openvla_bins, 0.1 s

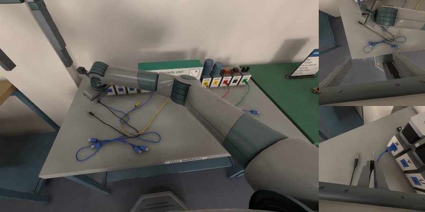R -348 -32 713, -44 38 81, 49 -65 57, 12. L -300 -108 316, 0 66 75, 99 -9 8, 128. Base. Camera 591, 0 -66 -75

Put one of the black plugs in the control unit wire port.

133 129 120 128 129 129 0 128 128 128 128 128 128 255 128 128 128
